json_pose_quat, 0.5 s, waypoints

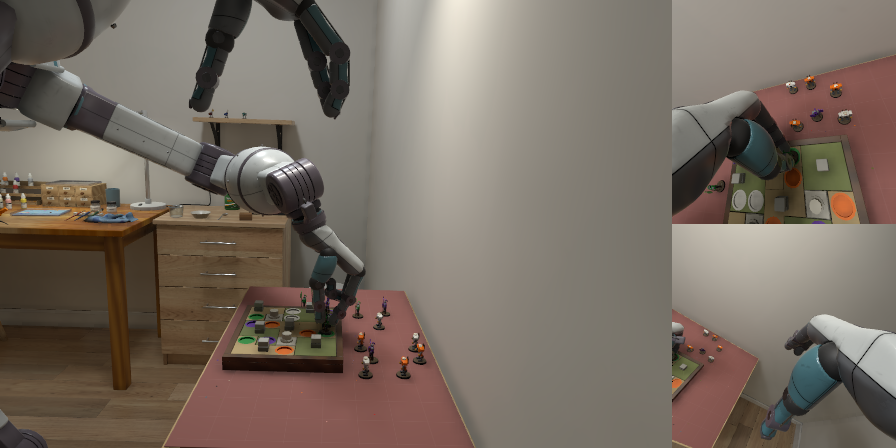R 653 -234 1214, 0 0 -100, 100 0 0, 119, tips 21 -14 152, 30 130 154, 6 130 155. L 729 74 841, -20 -16 -97, -90 -35 24, 0, tips 22 -43 153, 24 -69 155, 9 -54 87. Base. Camera 726 -764 1181, 1 98 -19, 100 -1 3
{"right": {"position": [0.653, -0.234, 1.214], "rotation": [0.001, -0.707, -0.707, 0.000], "gripper": 0.119, "thumb": [0.021, -0.014, 0.152], "index": [0.030, 0.130, 0.154], "middle": [0.006, 0.130, 0.155]}, "left": {"position": [0.729, 0.074, 0.841], "rotation": [0.123, 0.822, -0.555, -0.038], "gripper": 0.000, "thumb": [0.022, -0.043, 0.153], "index": [0.024, -0.069, 0.155], "middle": [0.009, -0.054, 0.087]}, "base": [0.000, 0.000, 0.000]}

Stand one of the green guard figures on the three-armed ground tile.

{"left": {"position": [0.728, 0.072, 0.836], "rotation": [0.033, 0.828, -0.559, -0.021], "thumb": [0.022, -0.045, 0.152], "index": [0.025, -0.066, 0.154], "middle": [0.009, -0.054, 0.088]}}
